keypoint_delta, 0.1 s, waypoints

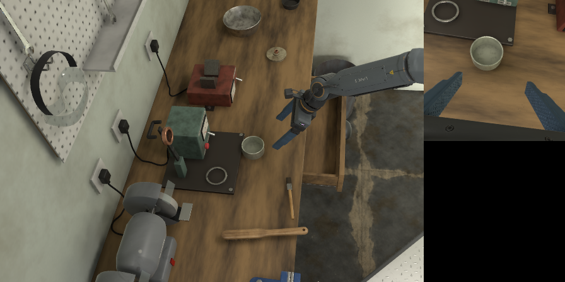R 60 1260 982, -53 84 10, 19 0 98, 115. Camera 1510, -11 79 60, 99 14 0

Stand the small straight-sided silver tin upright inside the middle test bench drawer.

R463494485501502500501502500
